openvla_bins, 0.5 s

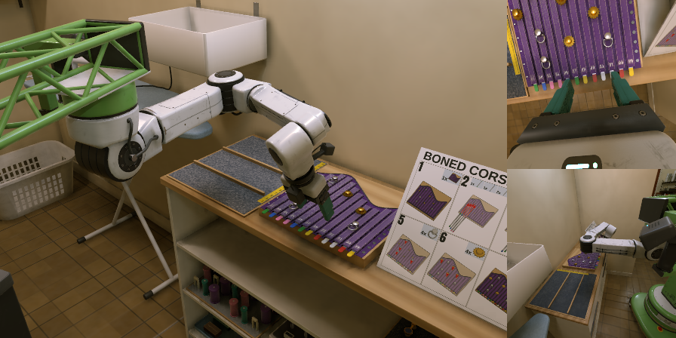R 147 93 1121, 34 62 71, 72 31 -62, 70. Base. Camera 752, -3 -88 -48

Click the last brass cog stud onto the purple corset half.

110 131 114 139 133 119 190 128 128 128
